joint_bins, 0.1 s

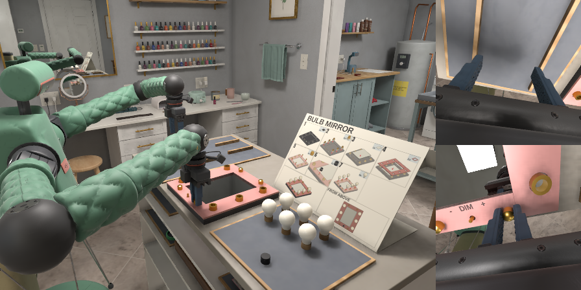R joints -34 103 43 128 104 -90 36, 556 -432 44, 0 0 -100, 17 -98 0, 17. L joints 102 32 -80 116 -73 100 -83, 610 8 133, 0 0 -100, 18 -98 0, 78. Torso joints 489. Base. Camera 308 -1269 552, 34 87 -35, 93 -37 -2

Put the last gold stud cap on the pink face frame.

128 128 128 128 128 128 128 21 128 128 128 128 128 128 128 180 128 128 128 128
